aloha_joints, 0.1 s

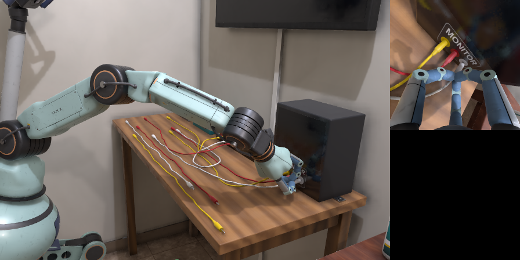R joints 49 45 53 57 53 -4, 622 -471 36, 70 5 -71, 26 -95 19, 0, tips 0 -8 133, 5 3 131, -7 7 135. Torso joints 24. Base. Camera 45 -1046 436, 42 85 -31, 90 -44 1
[0.854, 0.794, 0.933, 0.995, 0.932, -0.064, 0.00, 0.000, -0.008, 0.133, 0.005, 0.003, 0.131, -0.007, 0.007, 0.135, 0.024, 0.000, 0.000, 0.000]

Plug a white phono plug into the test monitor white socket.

[0.841, 0.820, 0.882, 0.977, 0.936, -0.031, 0.16, 0.000, 0.014, 0.113, -0.019, -0.011, 0.104, 0.019, -0.011, 0.102, 0.024, 0.000, 0.000, 0.000]
